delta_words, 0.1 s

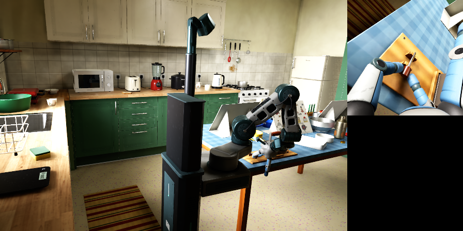R 542 597 1406, -31 64 70, 92 0 40, 17, tips 0 -18 157, 124 0 138, 0 18 157, -124 0 138. Base. Camera 633, 1 24 97, 100 -3 0

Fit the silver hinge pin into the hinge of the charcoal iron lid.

R right 0 tipaway 0 close 17t500512494i493500506m500482490r507500506 B500500500
